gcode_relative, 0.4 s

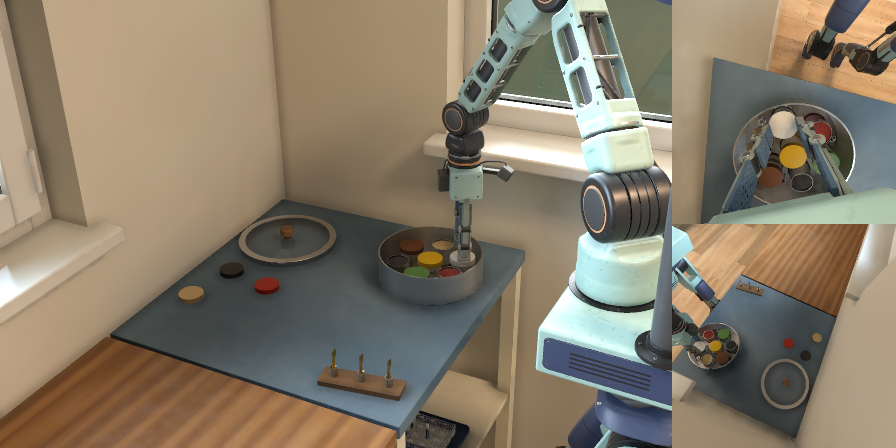R 398 -230 76, 0 0 -100, -52 85 0, 42. Base. Camera -254 1245 990, 48 -74 -47, -85 -52 -5

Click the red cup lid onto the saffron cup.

G91 G1 X56.8 Y36.7 Z23.6 A0.2 B-0.5 C-7.8 S67.8
